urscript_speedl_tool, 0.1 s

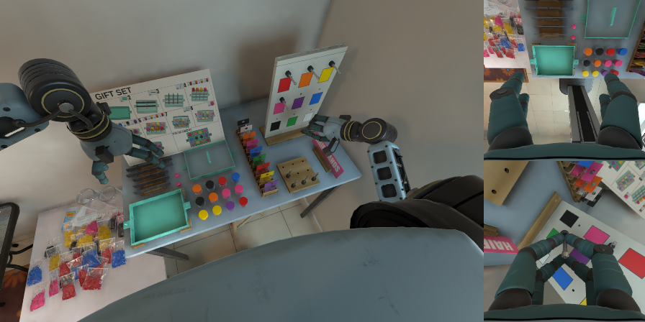R 245 539 447, -49 63 60, -70 -69 16, 0, tips 19 -7 131, 19 8 131, -19 5 130, -19 -5 131. L -264 411 225, 0 100 0, 95 0 32, 112, tips 19 66 131, 19 -66 131, -19 -66 131, -19 66 131. Base. Camera 723, 0 87 50, 100 0 0

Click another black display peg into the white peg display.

speedl(in_tool([-0.114, 0.068, 0.029, -0.78, -0.84, 0.50]), a=5) # right
rq_move(255) # right
set_thumb([0.000, 0.000, 0.000]) # right
set_index([0.000, 0.000, 0.000]) # right
set_middle([0.000, 0.000, 0.000]) # right
set_ring([0.000, 0.000, 0.000]) # right
speedl(in_tool([0.000, 0.000, 0.000, 0.00, 0.00, 0.00]), a=5) # left
rq_move(0) # left
set_thumb([0.000, 0.000, 0.000]) # left
set_index([0.000, 0.000, 0.000]) # left
set_middle([0.000, 0.000, 0.000]) # left
set_ring([0.000, 0.000, 0.000]) # left
set_base([0.000, 0.000, 0.00])
